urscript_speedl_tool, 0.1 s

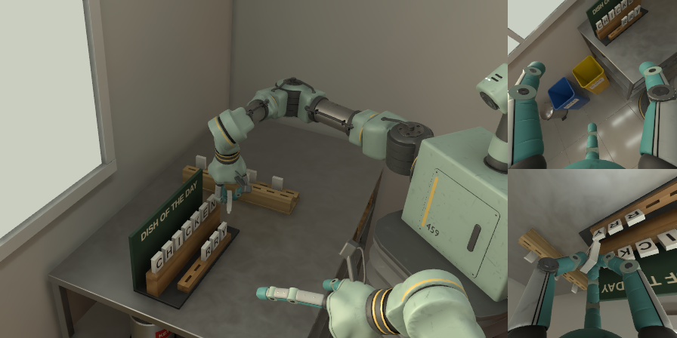R -24 804 1111, 1 97 24, -100 3 -6, 10, tips 0 -18 147, 9 6 145, -7 6 146. L 114 628 558, -58 65 49, 61 -5 79, 142, tips 0 82 147, 71 -41 147, -71 -41 147. Base. Camera 991, 3 54 84, 100 -6 0

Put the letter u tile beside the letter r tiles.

speedl(in_tool([0.147, 0.038, -0.067, 0.22, 0.10, 0.67]), a=5) # right
rq_move(255) # right
set_thumb([0.000, 0.000, 0.000]) # right
set_index([0.000, 0.000, 0.000]) # right
set_middle([0.000, 0.000, 0.000]) # right
speedl(in_tool([0.000, 0.000, 0.000, 0.00, 0.00, 0.00]), a=5) # left
rq_move(0) # left
set_thumb([0.000, 0.000, 0.000]) # left
set_index([0.000, 0.000, 0.000]) # left
set_middle([0.000, 0.000, 0.000]) # left
set_base([0.000, 0.000, 0.00])
